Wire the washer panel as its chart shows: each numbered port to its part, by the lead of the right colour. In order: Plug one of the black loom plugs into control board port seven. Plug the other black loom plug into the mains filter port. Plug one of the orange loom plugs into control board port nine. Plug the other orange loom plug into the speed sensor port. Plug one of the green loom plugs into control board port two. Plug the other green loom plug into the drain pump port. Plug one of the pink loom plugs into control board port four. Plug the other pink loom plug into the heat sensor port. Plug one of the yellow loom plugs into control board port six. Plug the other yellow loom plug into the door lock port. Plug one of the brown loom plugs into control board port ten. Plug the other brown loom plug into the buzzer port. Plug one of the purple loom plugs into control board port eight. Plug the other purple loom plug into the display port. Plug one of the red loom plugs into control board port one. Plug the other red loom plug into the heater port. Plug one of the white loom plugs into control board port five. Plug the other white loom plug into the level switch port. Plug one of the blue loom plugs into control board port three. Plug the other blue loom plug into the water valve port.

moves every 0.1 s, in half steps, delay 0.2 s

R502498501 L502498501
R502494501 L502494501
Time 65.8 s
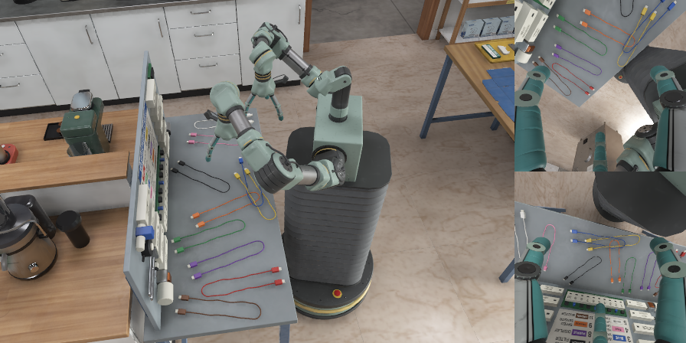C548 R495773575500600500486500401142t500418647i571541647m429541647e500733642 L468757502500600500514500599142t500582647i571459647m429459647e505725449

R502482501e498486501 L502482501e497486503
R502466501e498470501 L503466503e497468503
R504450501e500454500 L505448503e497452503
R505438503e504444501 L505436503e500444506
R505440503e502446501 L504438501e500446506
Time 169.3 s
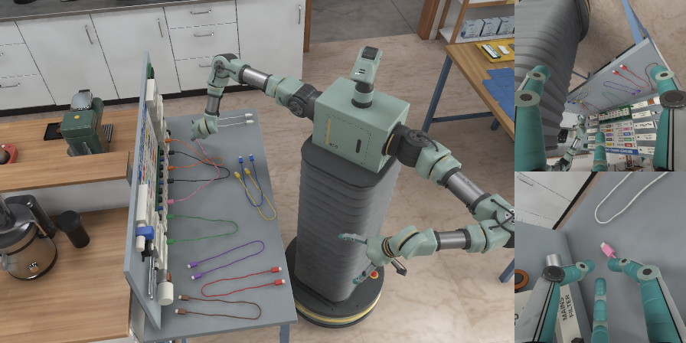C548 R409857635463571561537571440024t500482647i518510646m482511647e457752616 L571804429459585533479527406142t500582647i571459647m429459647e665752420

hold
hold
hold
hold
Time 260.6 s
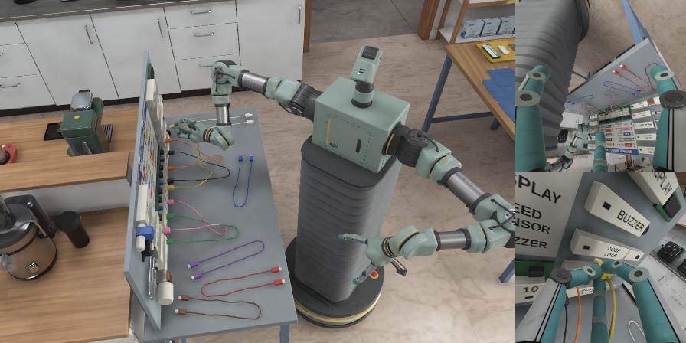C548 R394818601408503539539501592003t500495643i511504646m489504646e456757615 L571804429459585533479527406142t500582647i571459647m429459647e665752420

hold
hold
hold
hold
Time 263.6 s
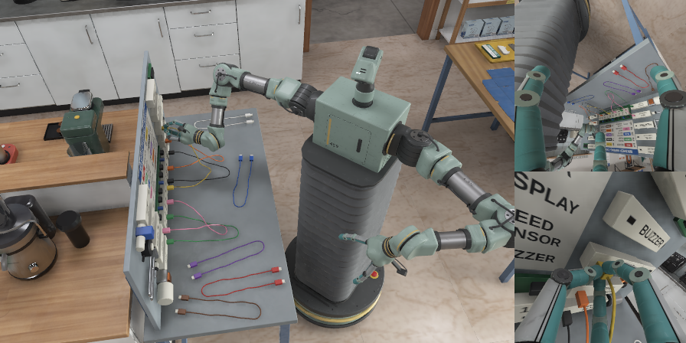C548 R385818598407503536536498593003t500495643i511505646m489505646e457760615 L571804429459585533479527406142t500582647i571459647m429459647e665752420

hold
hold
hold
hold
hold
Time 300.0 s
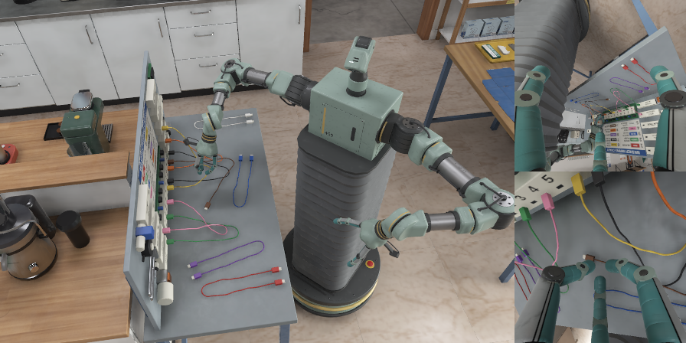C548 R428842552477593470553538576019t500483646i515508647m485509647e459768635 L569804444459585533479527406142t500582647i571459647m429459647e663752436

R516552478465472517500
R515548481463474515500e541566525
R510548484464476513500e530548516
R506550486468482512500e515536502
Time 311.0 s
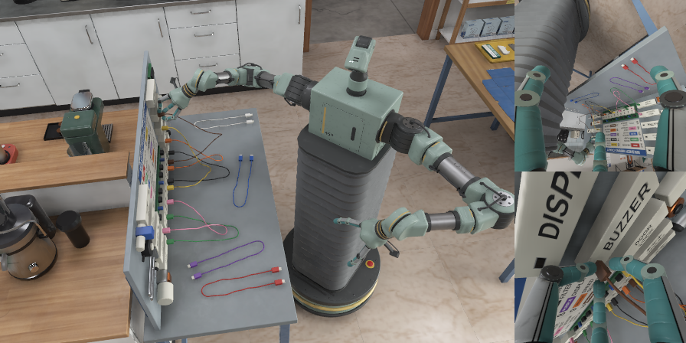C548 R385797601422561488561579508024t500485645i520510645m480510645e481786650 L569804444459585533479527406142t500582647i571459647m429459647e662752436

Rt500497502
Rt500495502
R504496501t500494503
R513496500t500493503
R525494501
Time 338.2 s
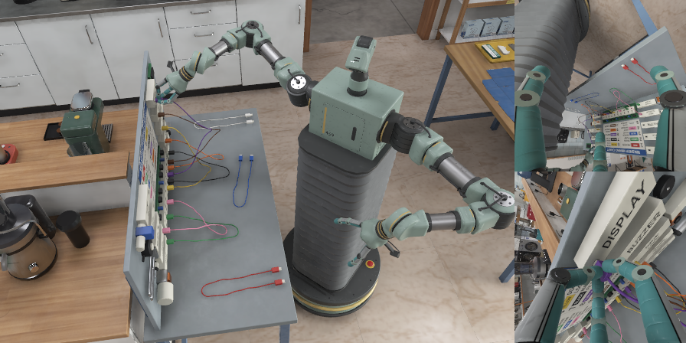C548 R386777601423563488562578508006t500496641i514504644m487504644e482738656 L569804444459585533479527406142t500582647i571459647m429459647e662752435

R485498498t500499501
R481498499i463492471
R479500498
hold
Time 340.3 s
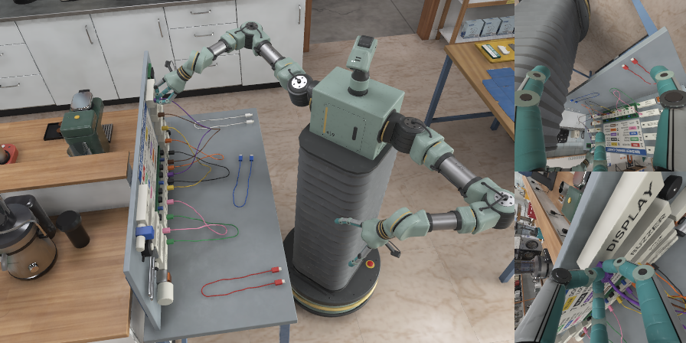C548 R384777601424563486562578509004t500499639i514505644m487505644e481739655 L569804444459585533479527406142t500582647i571459647m429459647e662752435

R496500501
R505500503
R507500502
hold
Rt500511492m531487476
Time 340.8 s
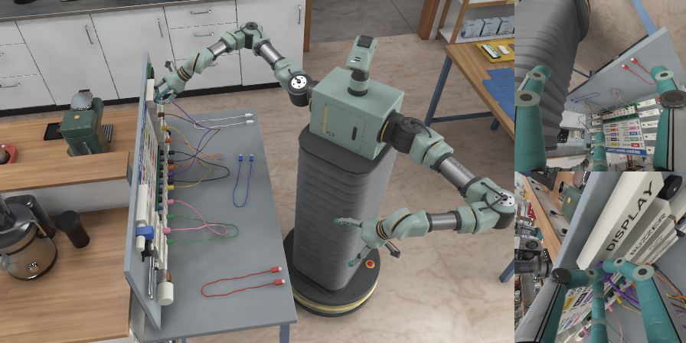C548 R384777601423563487562578509004t500498639i514504644m486504644e482739656 L569804444459585533479527406142t500582647i571459647m429459647e662752435

Rm531487477
Ri469487478
Rt500496499i485494490m515495490
Rt500488500i507504499m493504499
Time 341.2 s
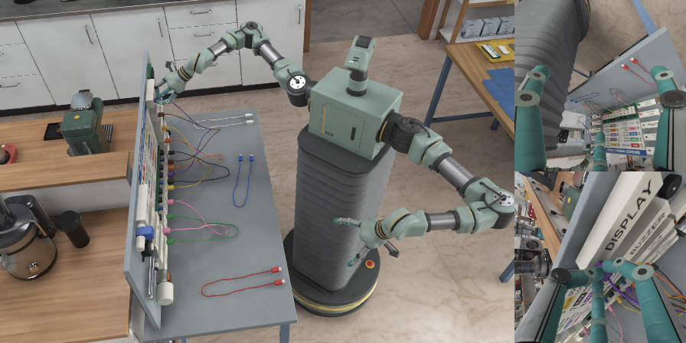C548 R384777601423562486562578509005t500498640i514503644m486503645e482739656 L569804444459585533479527406142t500582647i571459647m429459647e662752436

Rt500490499
Rt500490500i506506499m493506499
Rt500499501i508507500m492507500
Rt500500505i502504502m498504502
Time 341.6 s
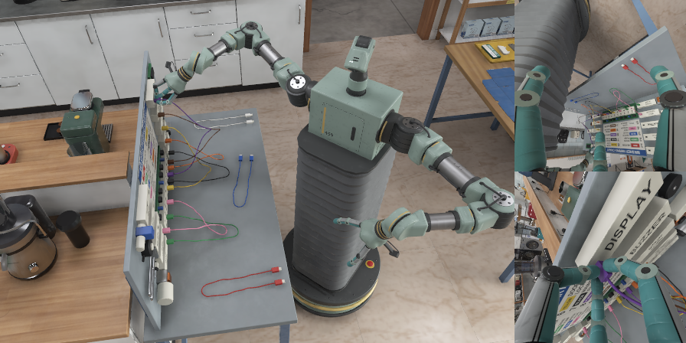C548 R384777601423563486562578509018t500488639i519506643m482506643e482739656 L568804444459585533479527406142t500582647i571459647m429459647e662752436

Rt500499506i499502503m501502503
Rt500498505i495500502m504500502
Rt500497503i496499502m504500502
Rt500497502
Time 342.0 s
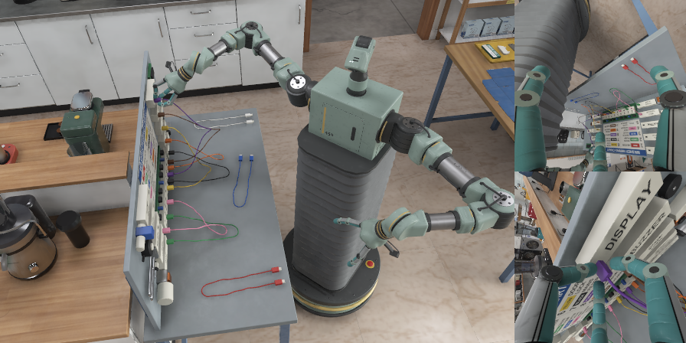C548 R384777601423562486562578509026t500485644i522511645m478511645e482739656 L569804444459585533479527406142t500582647i571459647m429459647e662752436

Rt500495503i499500501
Rt500494504
Rt500492505
Rt500491504
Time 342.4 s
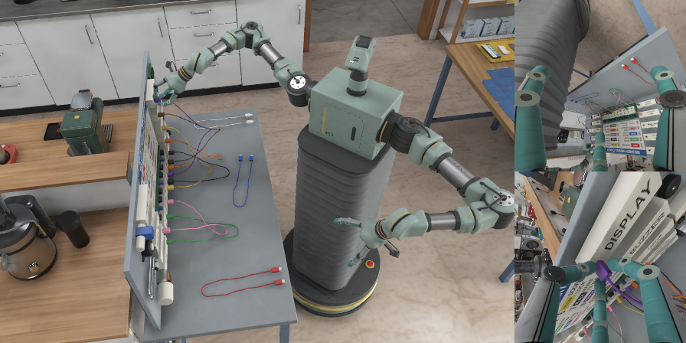C548 R385777601423563486562578509023t500485646i519510646m481511647e482739656 L569804444459585533479527406142t500582647i571459647m429459647e662752436

R501498502t500490503
R509498503t500490502
R523496506499500502500t500490501
R536490508494500508500t500492500
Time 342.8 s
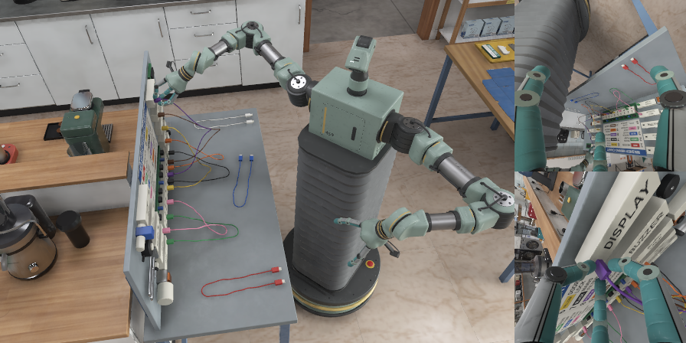C548 R385777601423563486562578509024t500483647i518510646m482511647e483739657 L569804444459585533479527406142t500582647i571459647m429459647e662752435

R548488508488500514500t500499498
R560490505482500524500t500506498
R566500499478500530500t500507499e568564540
R573528480480498529500e555592531
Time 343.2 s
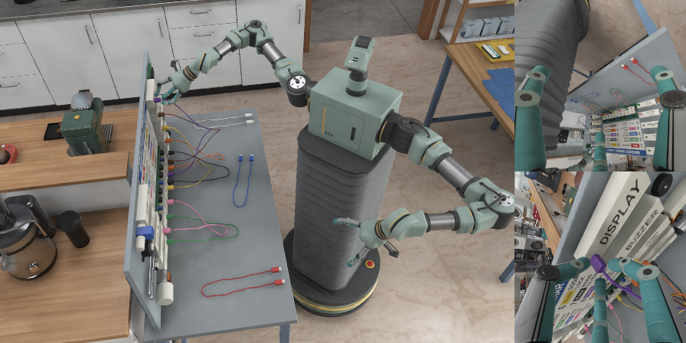C548 R391776602420557484557582505029t500476647i518510646m482511647e491740661 L568804444459585533479527406142t500582647i571459647m429459647e662752436

R574554463482496522500t500503500e544604522 Le498496499
R565562453489484514500
R549554456495470504500
R534540467501460498500
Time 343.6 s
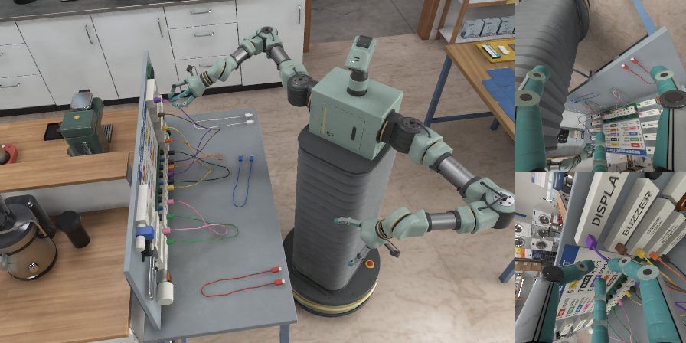C548 R404781598412541477543590495024t500482646i518510646m482511647e501756666 L569804444459585533479527406142t500582647i571459647m429459647e662751436

R527530477503456497500
R524522482503454497500
R521518481503454497500
R521518479503454497500
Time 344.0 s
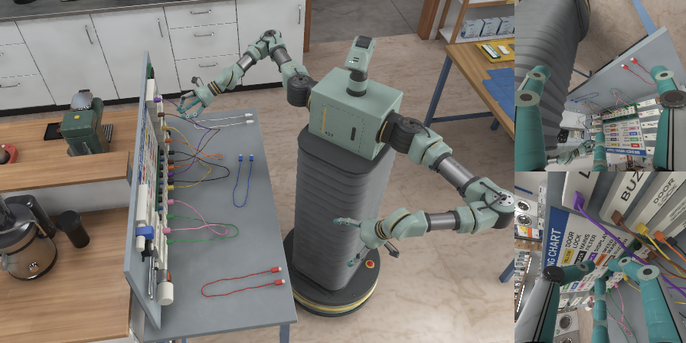C548 R410789591420541457543590506024t500483646i518510646m482511647e505751668 L569804444459585533479527406142t500582647i571459647m429459647e662751435

R520520475503454497500
R521522473504454499500
R522520470504454499500
R526520469504454499500
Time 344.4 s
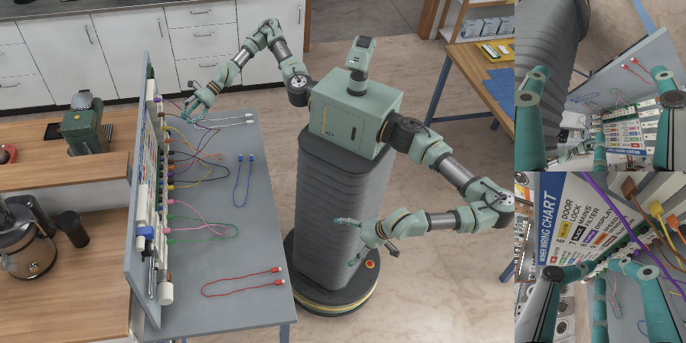C548 R414793587436544437541589520024t500483646i518510646m482511647e499736664 L569804444459585533479527406142t500582647i571459647m429459647e662751435

R528520469503454497500
R529520466504454499500e440464460
R529520464506454498500
R528520462506456500500
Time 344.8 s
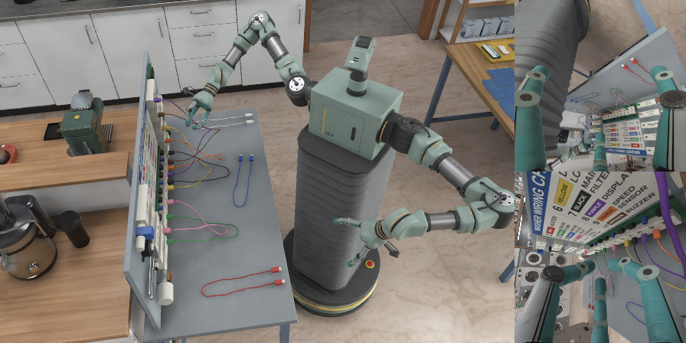C548 R419797580456547423535588534024t500483646i518510646m482511647e490728658 L569804444459585533479527406142t500582647i571459647m429459647e662751436

R530522460506456500500
R532520459504456501500
R533520459504454501500
R535520458506454500500
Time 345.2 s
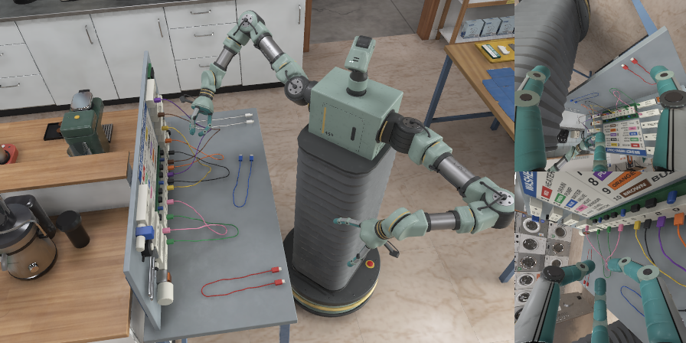C548 R424802573479550416523586545024t500483646i518510646m482511647e480726651 L569804444459585533479527406142t500582647i571459647m429459647e662751436

R537520455507454502500
R538520453507456502500
R539520451505456503500
R539518451505456503500
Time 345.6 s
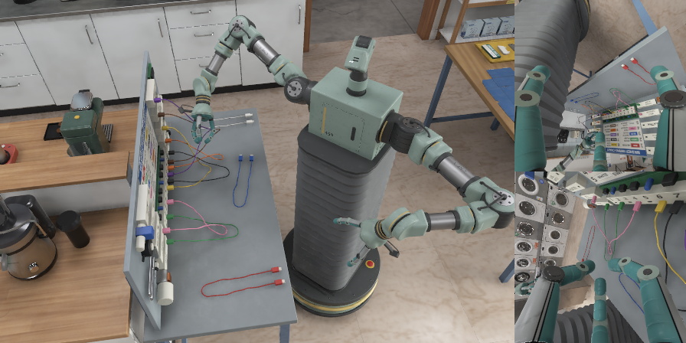C548 R431806565503553415509584553024t500483646i518510646m482511647e471728645 L569804444459585533479527406142t500582647i571459647m429459647e662751436

R541518450506454505500
R541518448506454505500
R543518447504454505500
R543518447504456505500
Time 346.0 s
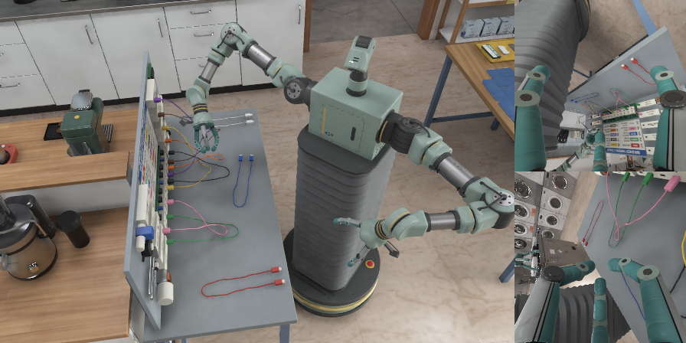C548 R438810556525556421491582556024t500483646i518510646m482511647e463734639 L569804444459585533479527406142t500582647i571459647m429459647e662751436

R545516447504456505500
R546516446504456505500
R546516444504454505500
R546516444504454505500
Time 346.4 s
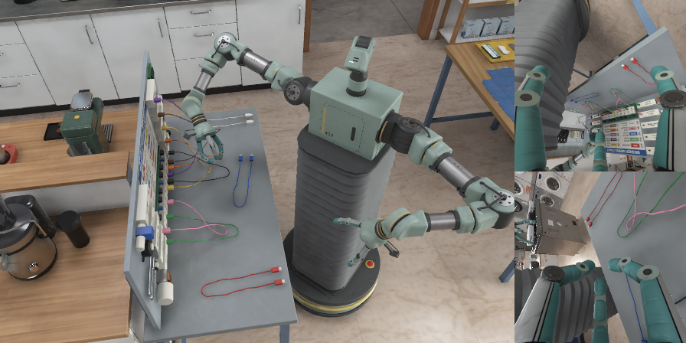C548 R446814546544559432473581553024t500483646i518510646m482511647e456744633 L569804444459585533479527406142t500582647i571459647m429459647e662751436

R544516445502456506500
R545516447502456506500
R546516446502456506500
R546514444502456508500
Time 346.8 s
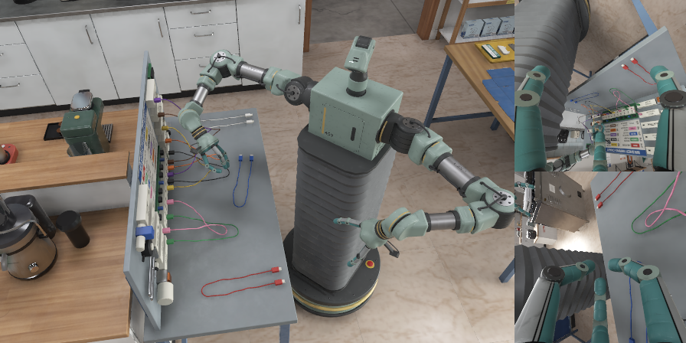C548 R455817537559561448457579544024t500483646i518510646m482511647e451762626 L569804444459585533479527406142t500582647i571459647m429459647e662751436

R546514444500454508500
R546514446500454506500
R547514448500454506500
R545514449500456506500
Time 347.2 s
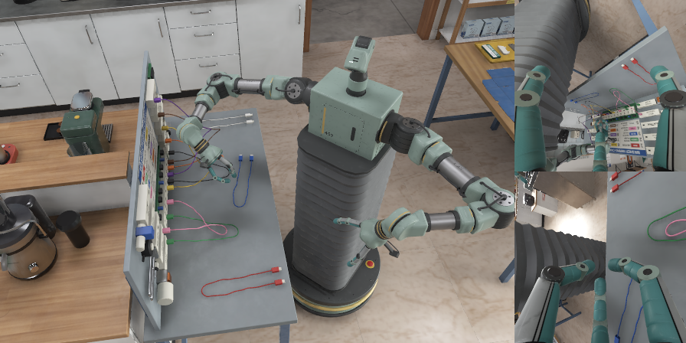C548 R463820527569564467443576531024t500483646i518510646m482511647e447778610 L569804444459585533479527406142t500582647i571459647m429459647e663751436

R544512451500456506500
R542512452499454504500
R542512454499454504500
R546514451499454504500
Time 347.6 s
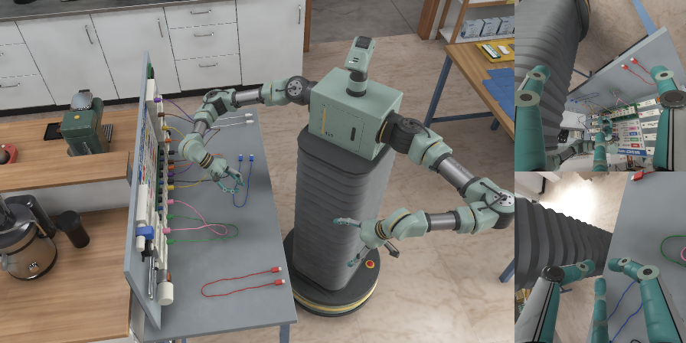C548 R471824519573567487435574514024t500483646i518510646m482511647e444784593 L569804444459585533479527406142t500582647i571459647m429459647e663751436

R550514445499456504500
R559520432497464505500
R569524423495474506500
R568526427497486505500
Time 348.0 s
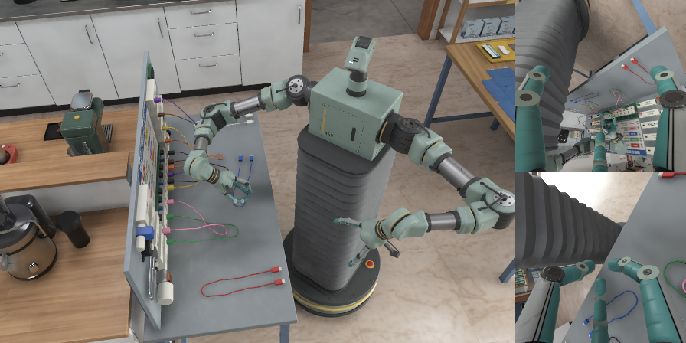C548 R479826509572568508432573494024t500483646i518510646m482511647e445786573 L569804444459585533479527406142t500582647i571459647m429459647e663751436

R555524441
R533516465499500502500
hold
hold
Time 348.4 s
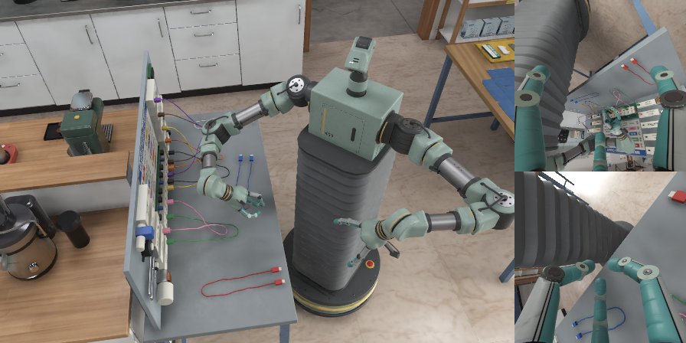C548 R490831497570570513431571487024t500483646i518510646m482511647e448790559 L569804444459585533479527406142t500582647i571459647m429459647e663751436

hold
hold
hold
hold
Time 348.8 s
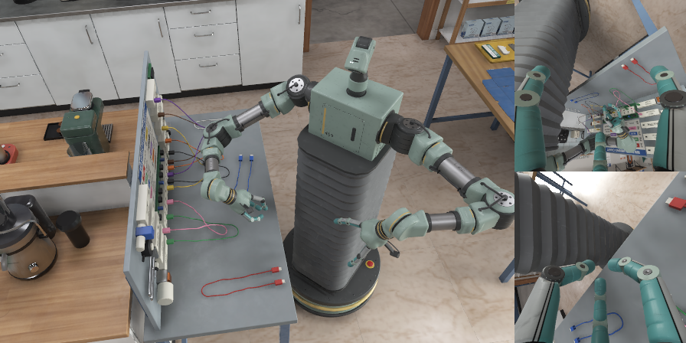C548 R491832496569571513430571487024t500483646i518510646m482511647e449791559 L569804444459585533479527406142t500582647i571459647m429459647e663751436

hold
R499498504
hold
hold
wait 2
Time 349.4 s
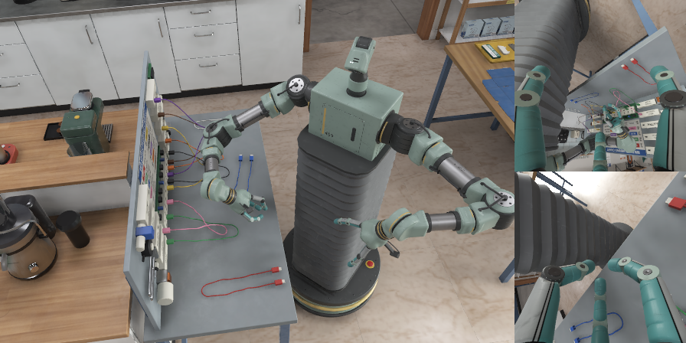C548 R490832496570571513430571487024t500483646i518510646m482511647e448790559 L569804444459585533479527406142t500582647i571459647m429459647e663751436

B506506500
B516515500
B527526500
B535535500
B541542500
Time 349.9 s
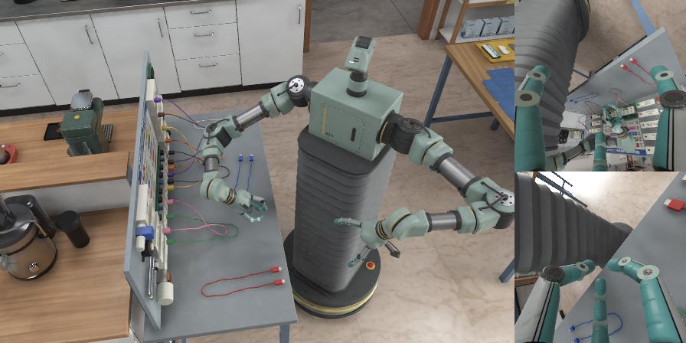C548 R491832493570571512431571486024t500483646i518510646m482511647e450790551 L569803441459585533479526406142t500582647i571459647m429459647e663751428

B544544500
B542542501
B537536501
B528528500
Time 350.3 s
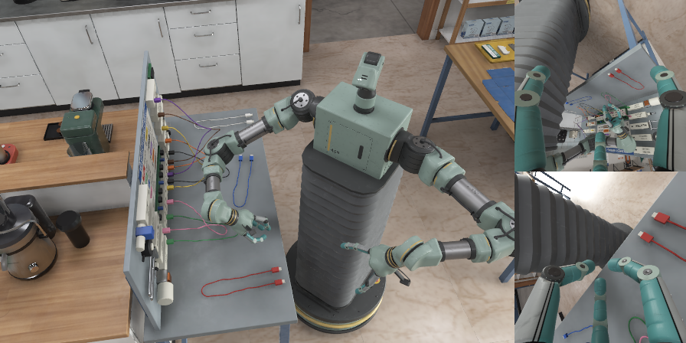C548 R495832466569571513430571487024t500483646i518510646m482511647e453790527 L573805414459585534479527406142t500582647i571459647m429459647e667751404

B518518500
hold
hold
hold
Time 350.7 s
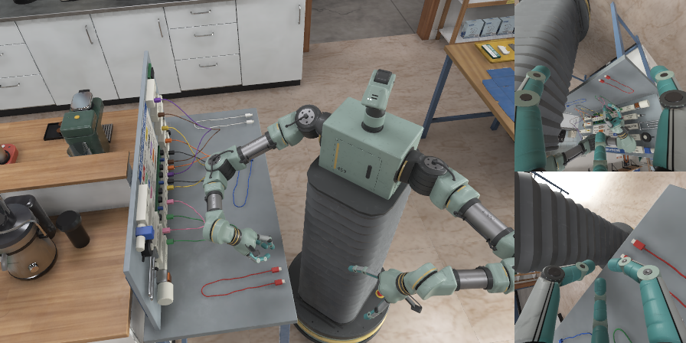C548 R497832452569571513430571487024t500483646i518510646m482511647e455790517 L575805400459585534479527406142t500582647i571459647m429459647e669751392

hold
hold
hold
hold
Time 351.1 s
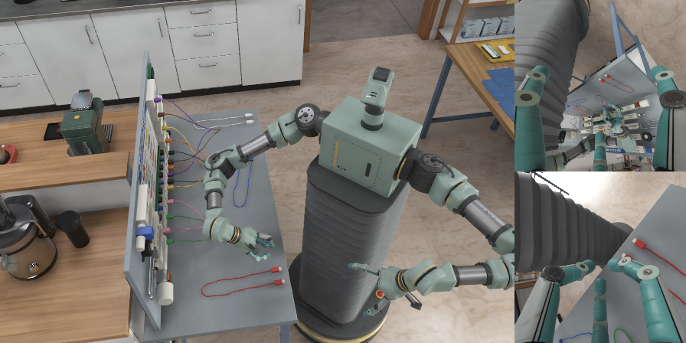C548 R497832454570571512430571487024t500483646i518510646m482511647e455791516 L575804402459585533479526406142t500582647i571459647m429459647e669751393

hold
hold
hold
hold
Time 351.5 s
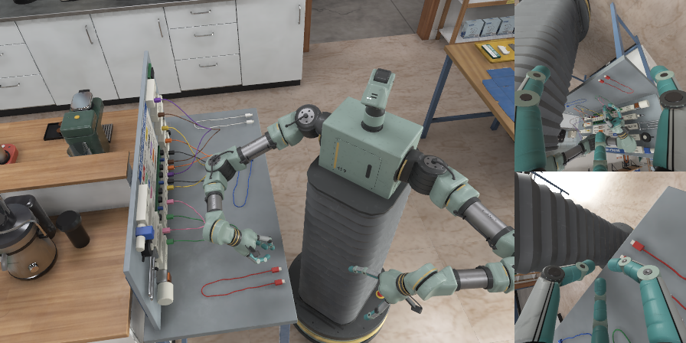C548 R497832452569571513430571487024t500483646i518510646m482511647e455790516 L575805400459585534479527406142t500582647i571459647m429459647e669751393

hold
R498520501
R494544502
R493576504
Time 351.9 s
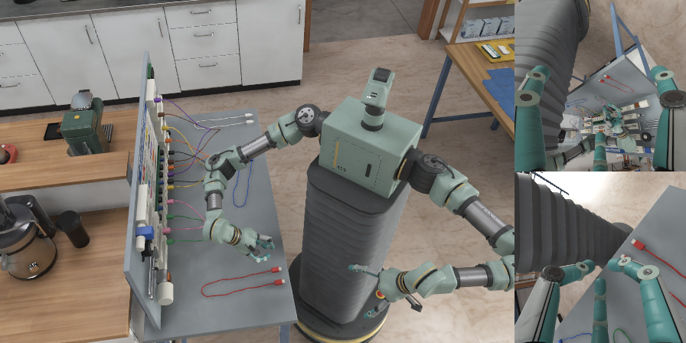C548 R497832453569571513430571487024t500483646i518510646m482511647e455791516 L575804401459585533479527406142t500582647i571459647m429459647e669751393

R493592504
R495602506
R497602505
R504588505
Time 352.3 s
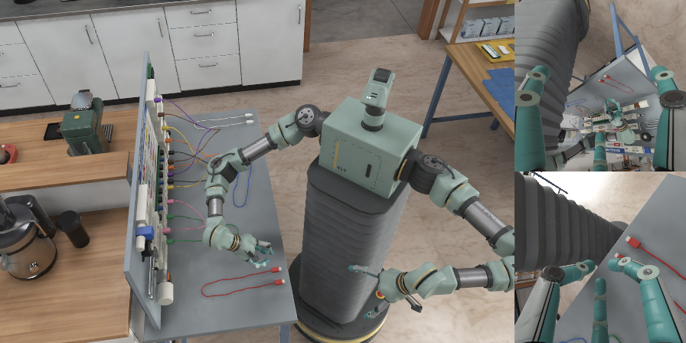C548 R496846453570570513431571487024t500483646i518510646m482511647e458796515 L575804401459585533479527406142t500582647i571459647m429459647e669751393

R507570504
R507540504
R503516503
hold
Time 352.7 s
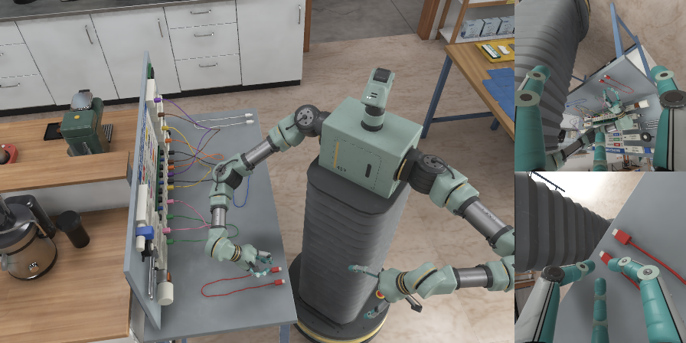C548 R496861453570570513431571487024t500483646i518510646m482511647e462802514 L575804401459585533479527406142t500582647i571459647m429459647e669751393

hold
hold
R514504506500498500500t500493500i502501500m498501500
R528510508i503502500m497501500
R535520512500496500500
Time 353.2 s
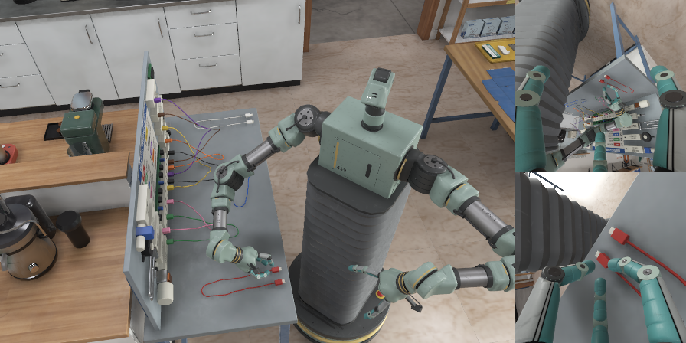C548 R496863453569571513430571487024t500483646i518510646m482511647e462802514 L575804401459585533479527406142t500582647i571459647m429459647e669751393

R530524510
R519528509
R510528505
R501524504e514516490
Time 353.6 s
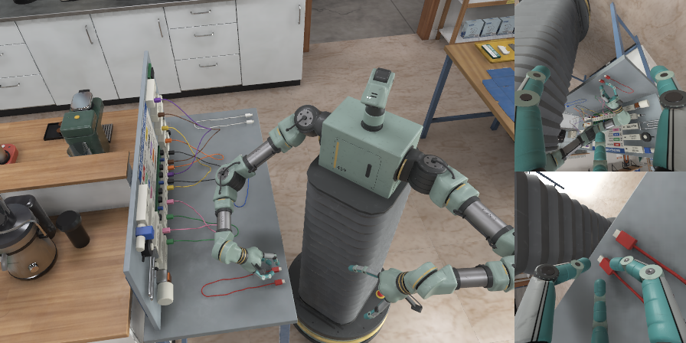C548 R502867455569571514431571485032t500476646i521512646m479512647e464805514 L575804401459585533479527406142t500582647i571459647m429459647e669751393

R501516502
R501508502
hold
R501502504m500502500
